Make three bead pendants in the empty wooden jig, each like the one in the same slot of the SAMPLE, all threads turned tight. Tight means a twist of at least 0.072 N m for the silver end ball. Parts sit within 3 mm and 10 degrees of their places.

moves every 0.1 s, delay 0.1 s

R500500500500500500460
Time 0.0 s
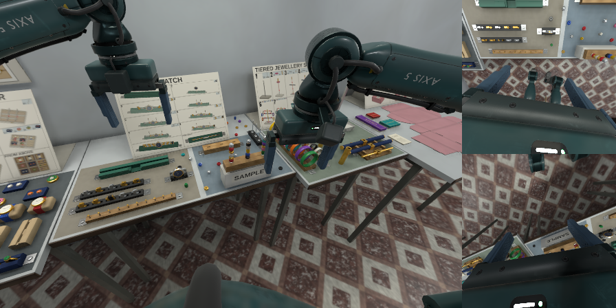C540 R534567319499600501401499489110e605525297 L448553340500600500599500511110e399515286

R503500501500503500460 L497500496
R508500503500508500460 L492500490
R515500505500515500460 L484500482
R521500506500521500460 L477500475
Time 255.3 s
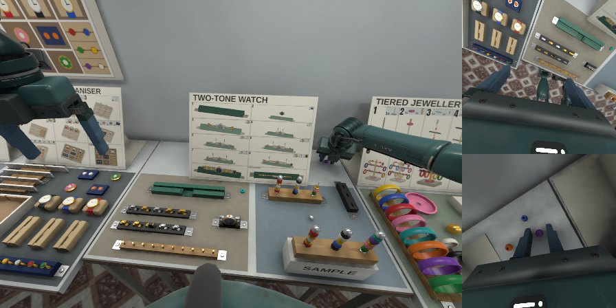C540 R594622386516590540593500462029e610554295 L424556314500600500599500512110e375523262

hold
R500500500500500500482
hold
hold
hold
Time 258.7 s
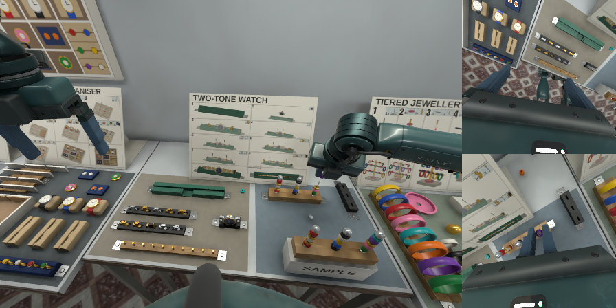C540 R565598342516590540593500462015e621545282 L424556314500600500599500512110e375524262

R501509500
R500511500
R500513500
R500513500
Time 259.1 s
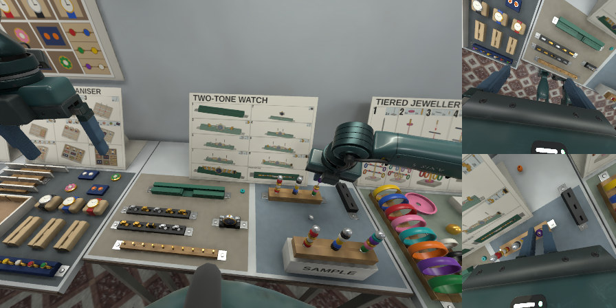C540 R565603342516590540593501462015e621547282 L424556314500600500599500512110e375524262

R500512499
R500507499
R500502500
hold
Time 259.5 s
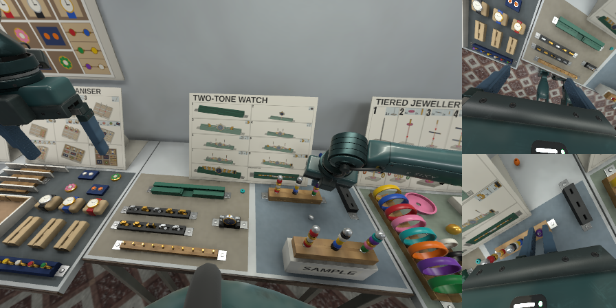C540 R565607342516590540593501462015e621548282 L424556314500600500599500512110e375524262

hold
R500500500500500500514
hold
hold
hold
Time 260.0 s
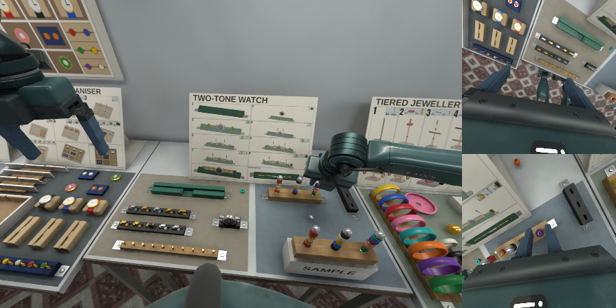C540 R565607342516590540593501462029e621548282 L424556314500600500599500512110e375524262

R500498500
R500490500
R498481500499501500500
R488475502498502501500
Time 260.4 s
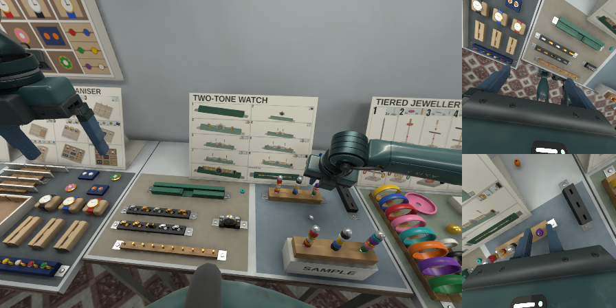C540 R565604342516590540593501462029e621546283 L424556314500600500599500512110e375524262

R475475503496502502500e484491523
R461485505493503503500e473493535
R450495506490504504500e463497542
R445501506488505505500e458502541
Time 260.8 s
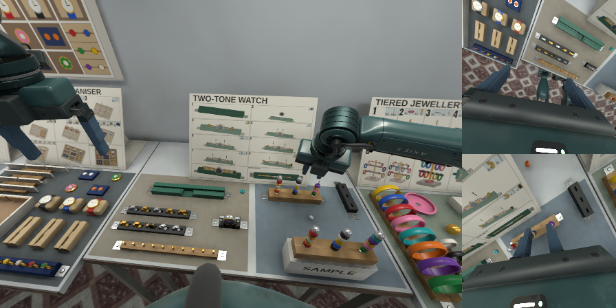C540 R552596343514594531591501458029e610544296 L424557314500600500599500512110e375524262

R444501506489505506500e456503536
R444502506489505506500e456501531
R445502506489505506500e454502527
R447510506490505506500
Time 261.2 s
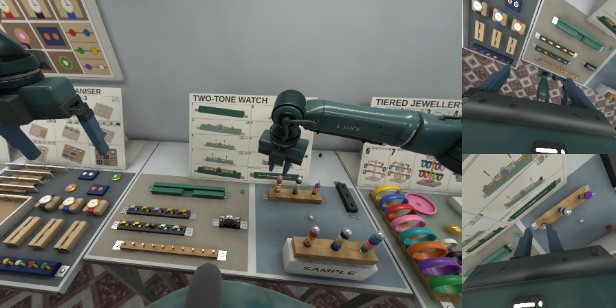C540 R527597346507599513587500451029e590545311 L424557314500600500599500512110e375524262

R452520505492504506500
R466532504494502505500
R481538503497501503500
R493534501499501501500
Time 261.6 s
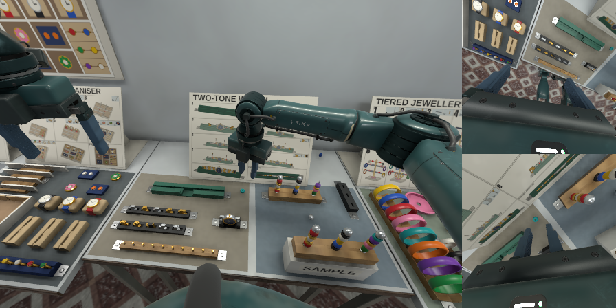C540 R509606347501600501585500447029e577552315 L424556314500600500599500512110e375523262

R499524500
R501512500
R500504500
hold
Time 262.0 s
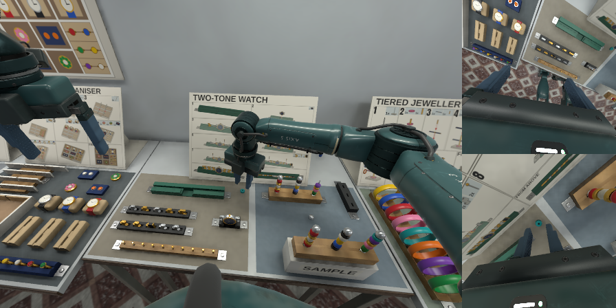C540 R508615348500600501584500446029e576555315 L424556314500600500599500512110e375523262

hold
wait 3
R501509500
R501518500
R501520500
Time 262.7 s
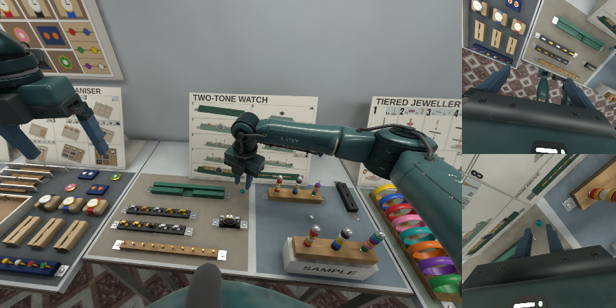C540 R508618348500600501584500446029e576557315 L424556314500600500599500512110e375523262

R500516500500500501500
R500510500
hold
R499500500
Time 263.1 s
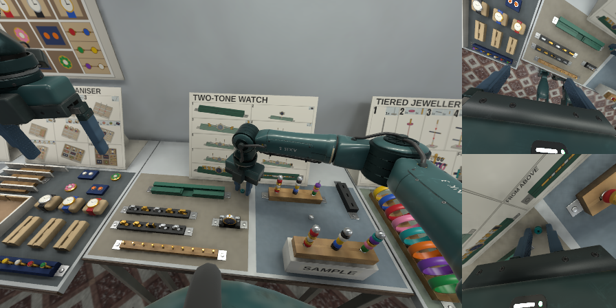C540 R508623348499600501584501446029e576559314 L424556314500600500599500512110e375523262

hold
hold
hold
R500500500500500500482
hold
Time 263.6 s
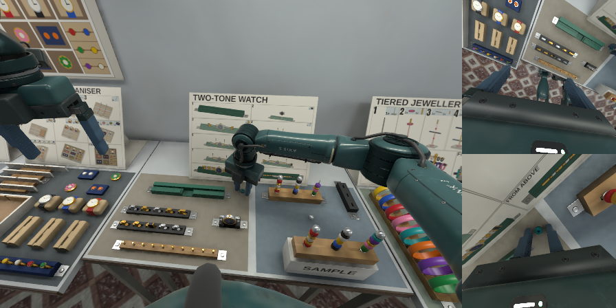C540 R508623348499600501584501446029e576559314 L424556314500600500599500512110e375523262

hold
hold
hold
hold
R500495500
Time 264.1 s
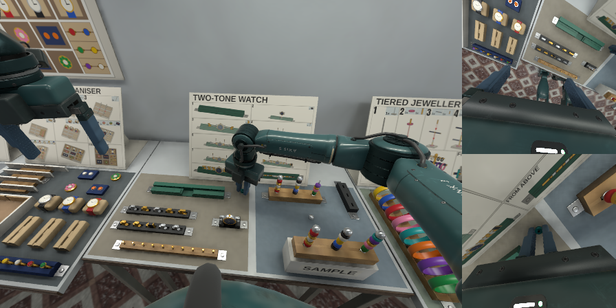C540 R508623348499600501584501446016e576559314 L424556314500600500599500512110e375523262

R500486500
R501474500
R502463500
R509456499
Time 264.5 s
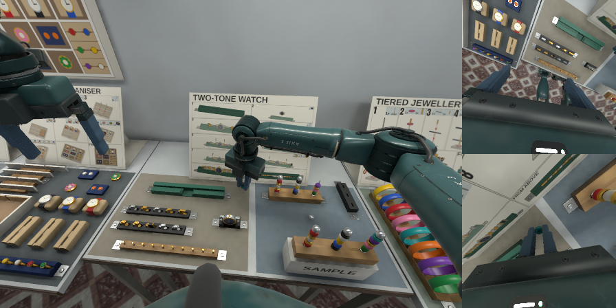C540 R508613347499600501584501446016e577554315 L424556314500600500599500512110e375523262

R520456497
R533465495
R544478494
R551490494
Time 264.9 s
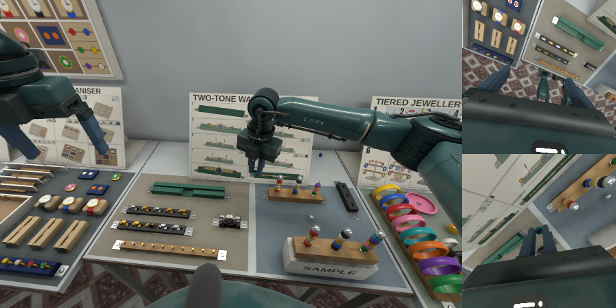C540 R522598346499600501584501446016e590548311 L424556314500600500599500512110e375523262

R553497493
R553500492
R553501493
R551500493
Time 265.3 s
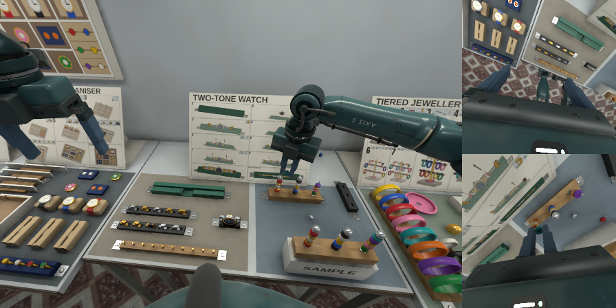C540 R545597343499600501584501446016e607547299 L424556314500600500599500512110e375523262

R548500494e529493471
R539500495e521495476
R528500496e514497483
R517501498e508500489
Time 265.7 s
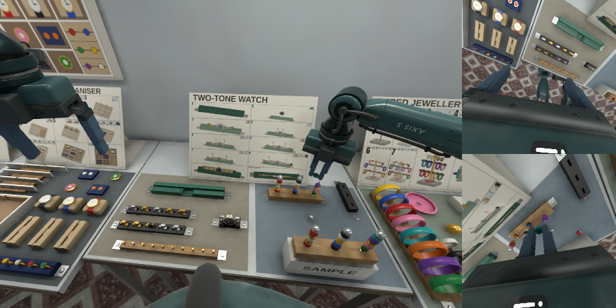C540 R562597341499600501584501446016e617545288 L424556314500600500599500512110e375523262

Re503501496
R501500500
hold
hold
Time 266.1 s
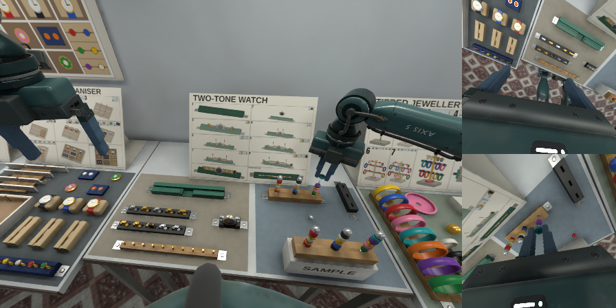C540 R564597340499600501584501446016e618546287 L424556314500600500599500512110e375524262

hold
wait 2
R500505500
R500509500
R500510500
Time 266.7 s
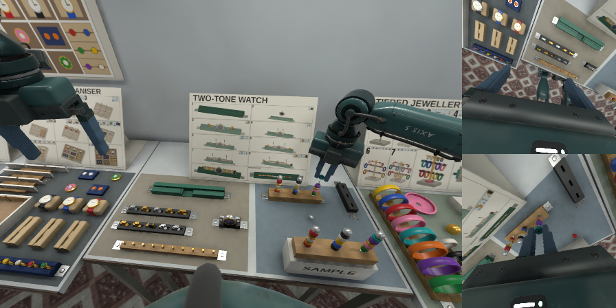C540 R564599341499600501584501446016e618546287 L424556314500600500599500512110e375524262

R500510500500500499500
R500510500
R500509500
R500506500
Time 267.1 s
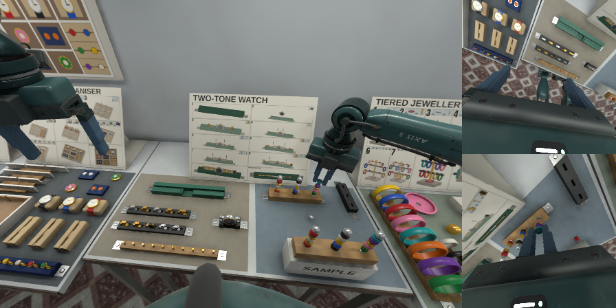C540 R564604341500600501584500446016e618548287 L424556314500600500599500512110e375524262

hold
hold
hold
R500500500500500500514
hold
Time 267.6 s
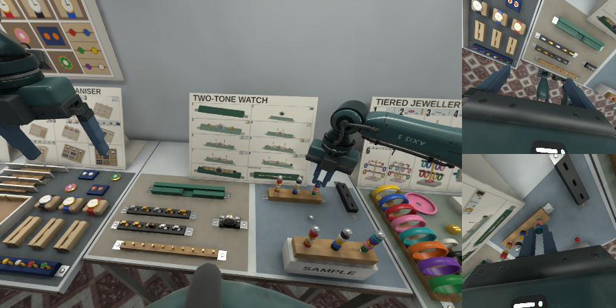C540 R564604341500600501584500446016e618548287 L424556314500600500599500512110e375524262

hold
hold
R500495499500499500500
R499486499500498500500
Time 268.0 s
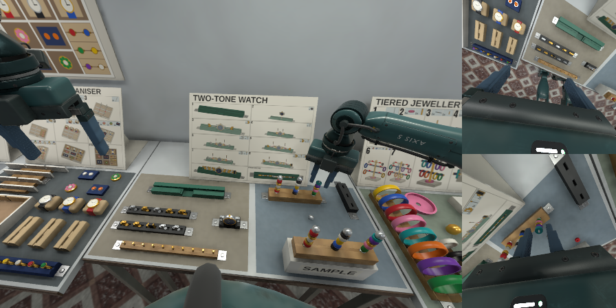C540 R564604340500600501584500446030e618548287 L424556314500600500599500512110e375524262

R498482495500494500500
R495483488500488500500
R494488482500484500500
R493495480500482500500
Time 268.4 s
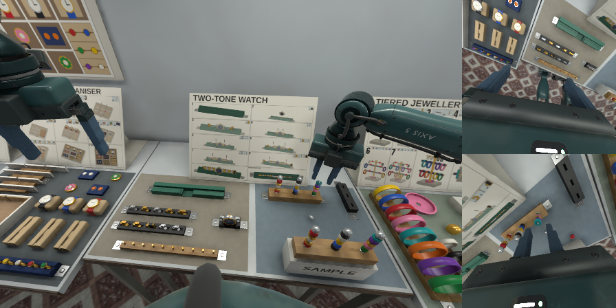C540 R563597337500600501591500458030e619546285 L424556314500600500599500512110e375524262

R493501479499481500500
R493505480499481500500
R494511482500481500500
R495518484500482500500
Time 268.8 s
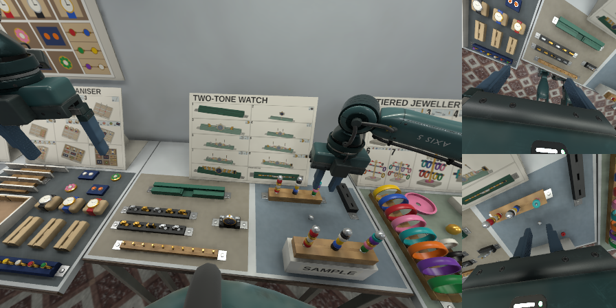C540 R560598328500600501599500485030e621546283 L424556314500600500599500512110e375524262

R496525488500483500500
R497532493499485500500
R498531496499489500500
R499525498500494501500
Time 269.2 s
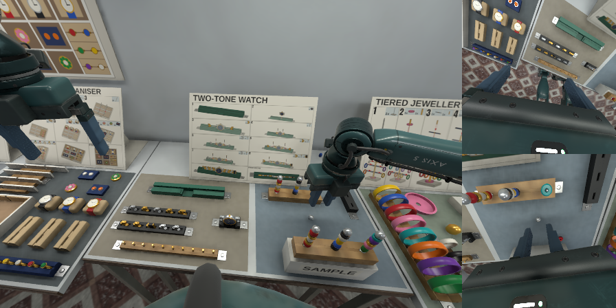C540 R558610323501600500600499510030e621550282 L424556314500600500599500512110e375524262

R500516500
hold
R500501500
hold
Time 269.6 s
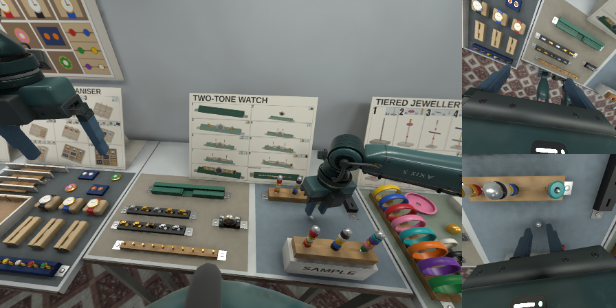C540 R558615323500600501599500513030e621551282 L424556314500600500599500512110e375524262

hold
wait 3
R500509500
R499518499500500499500
R499520499e497504504
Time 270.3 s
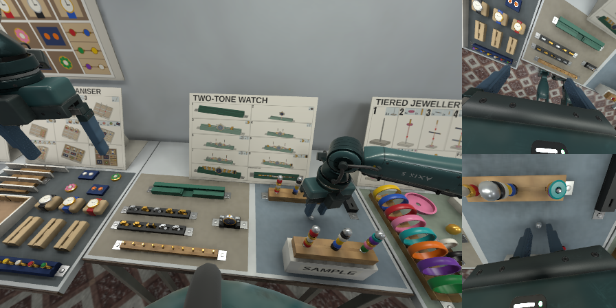C540 R558619323500600501599500513030e621553282 L424556314500600500599500512110e375524262

R500517500e498501503
R500510501e500500501
Re500502500
R500500500
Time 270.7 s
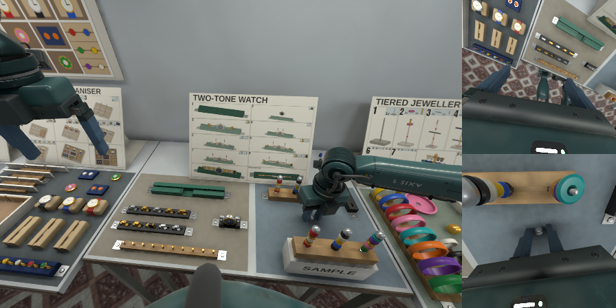C540 R558624323500600501599499513030e620553283 L424556314500600500599500512110e375524262

hold
hold
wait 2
R500500500500500500471
hold
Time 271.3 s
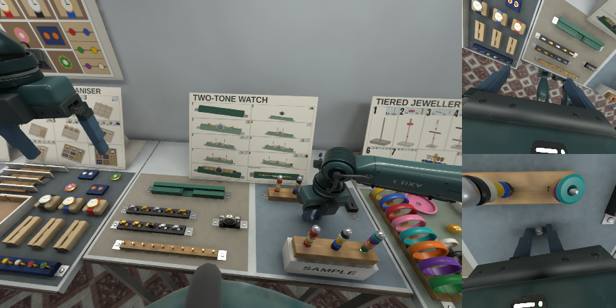C540 R558624323500600501599499513025e620553283 L424556314500600500599500512110e375523262

hold
hold
hold
hold
R500495500500498500500
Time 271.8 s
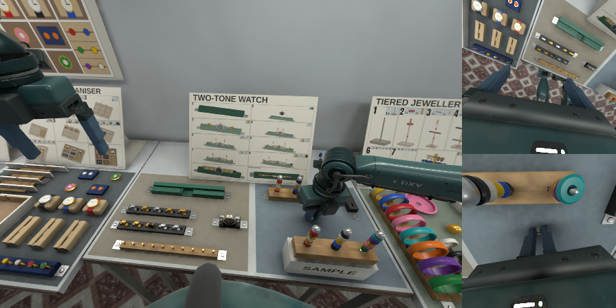C540 R558624323500600501599499513014e620553283 L424556314500600500599500512110e375523262

R500487500500494500500
R500481500500487500500
R500478500500480500500
R500479500500474500500
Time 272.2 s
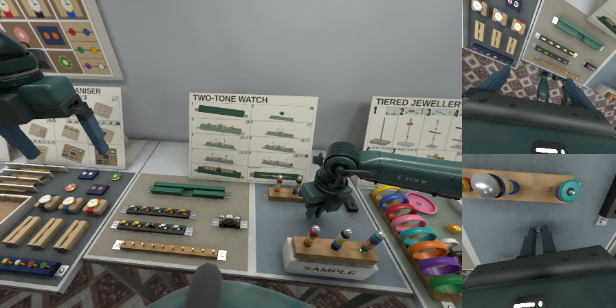C540 R558618323501600501596499527014e621551282 L424556314500600500599500512110e375523262

R500480501500470500500
R501482502499468500500
R501483503500467500500
R501484504500467500500
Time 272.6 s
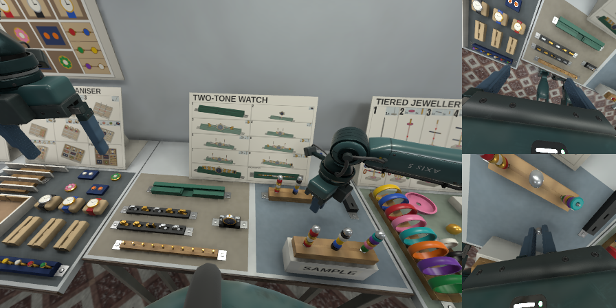C540 R558609324500600501574499567014e621548282 L424556314500600500599500512110e375523262

R502485506500467500500e500493501
R502487507500467500500e499493502
R503489508500467500500e499493502
R503491508500467500500e499495502
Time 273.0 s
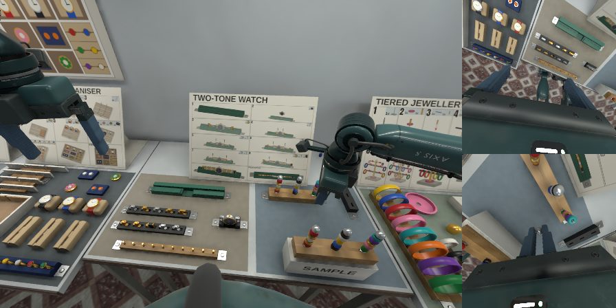C540 R559603326500600502533498594014e621546282 L424556314500600500599500512110e375523262

R503492509500467500500e499497502
R503493509500467500500e498498503
R504493510500467500500e497500503
R504495510500467500500e498499503
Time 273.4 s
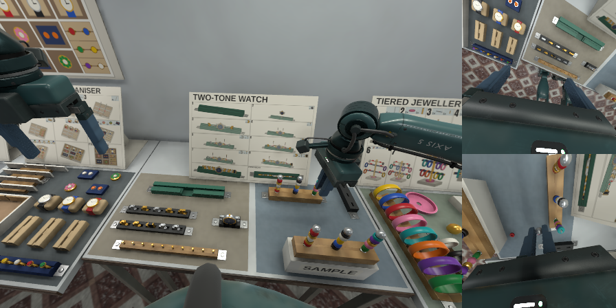C540 R560599330499600502484498599014e621544283 L424556314500600500599500512110e375523262

R504497511500467500500
R504497512500469500500
R505497513500472500500
R505498514500478500500
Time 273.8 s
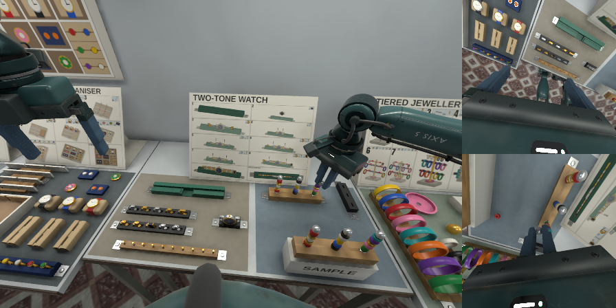C540 R562597335499600501440498580014e620544285 L424556314500600500599500512110e375523262

R505499515501486500500
R504499512501493500500
hold
hold
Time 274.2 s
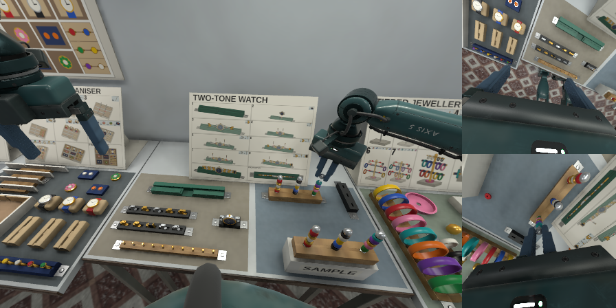C540 R564597341499600502426498568014e619544286 L424556314500600500599500512110e375523262

hold
hold
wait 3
R501505500499499499500
R501510500
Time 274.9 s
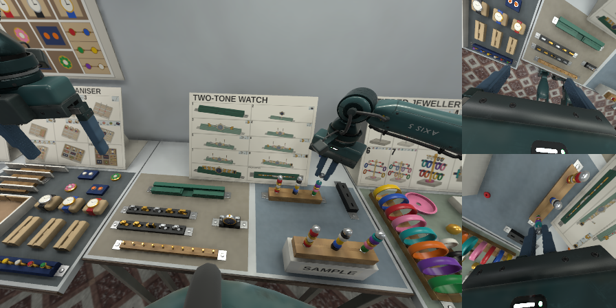C540 R564597341499600502426498568014e618545287 L424556314500600500599500512110e375523262

R500511500
R500509500
R500505500
R500502500
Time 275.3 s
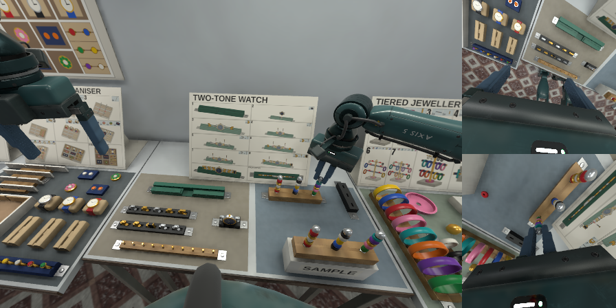C540 R564601341500600501426499567014e618546287 L424556314500600500599500512110e375523262

hold
hold
R500501500
R500502500500504500500
R500502500499523500500
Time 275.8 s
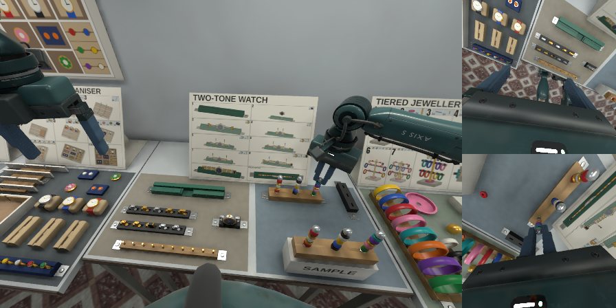C540 R564602341500600501426499568014e618546287 L424556314500600500599500512110e375523262

R500502500499543500500
R500502500500553500500
R500502499500555500500
R500502499500555500500e500499500
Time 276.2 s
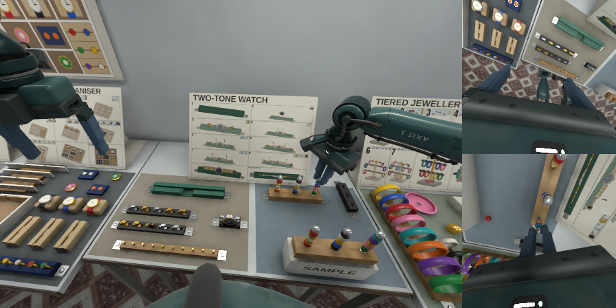C540 R564602341500600501481499598014e618547287 L424556314500600500599500512110e375524262

R500502500500555500500
R500502500499555500500
R500502499499555500500
R500502499500555500500
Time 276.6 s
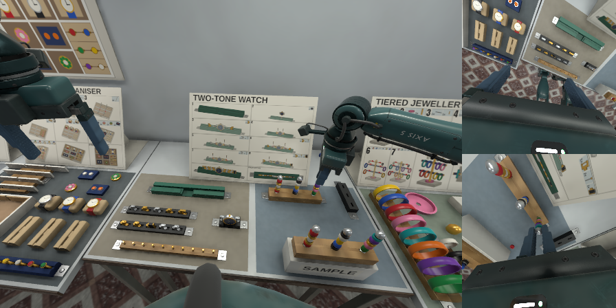C539 R565599344500600501559500581014e618544290 L425554318500600500599500512110e375521266

R500502499500555500500e501498499
R500502500500555501500
R500502500500555501500
R500502500499555500500
